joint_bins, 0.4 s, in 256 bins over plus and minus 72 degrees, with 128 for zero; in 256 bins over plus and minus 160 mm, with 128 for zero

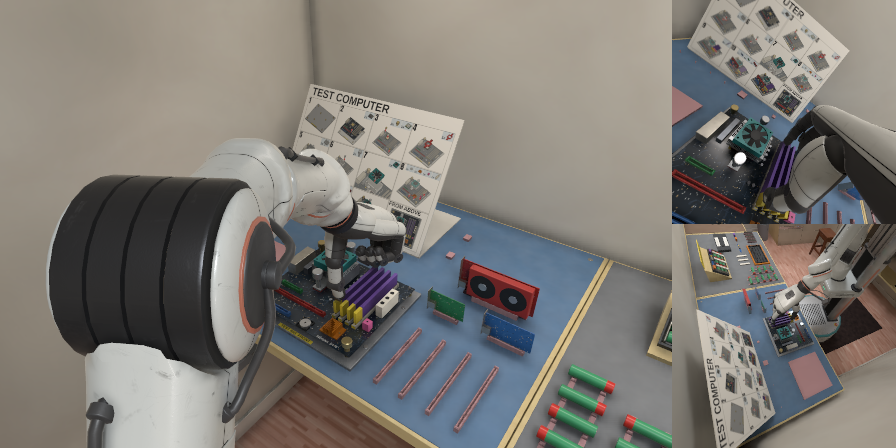R joints -44 25 94 -43 37 46, 587 452 76, 0 2 -100, 97 24 0, 60, tips 21 11 176, 21 123 178, 9 62 106, -14 57 94, -30 55 85. Torso joints 406. Base. Camera 136 -99 667, 49 67 -56, 79 -61 -4

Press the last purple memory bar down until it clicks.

128 126 126 131 132 122 176 129 111 127 129 143 127 128 128 128 128 128 128 128 128 128 128 128 128 128
